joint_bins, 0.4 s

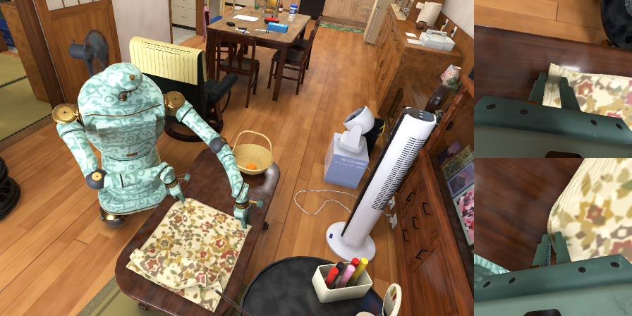R joints 85 -7 -94 83 71 -78 31, 479 189 482, 9 36 -93, 99 -9 6, 11. L joints 82 36 -50 52 71 -84 -106, 751 427 482, 23 15 -96, 64 -77 3, 26. Torso joints 13. Camera 1501 -82 1598, -69 38 -62, 42 90 9

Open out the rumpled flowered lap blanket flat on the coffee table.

128 128 128 127 128 129 126 14 127 129 128 130 127 128 129 29 128
